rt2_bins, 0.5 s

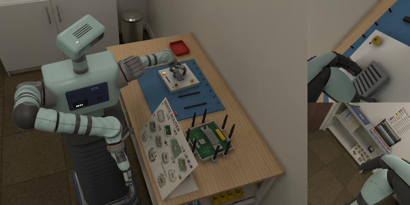R 475 41 349, 0 0 -100, 100 0 0, 81, tips 13 -10 103, 18 89 104, 3 90 105. L -242 646 44, 2 -1 -100, 2 -100 1, 56, tips 12 -5 104, 17 -73 105, 4 -75 105. Base. Camera 1042 -99 1405, -61 27 -74, 38 92 2

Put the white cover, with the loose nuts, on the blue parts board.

0 128 128 128 128 128 128 0 128 128 128 128 128 128 128 128 128 128 128 145 128 128 128 78 128 128 128 128 128 128 128 129 128 128 128 128
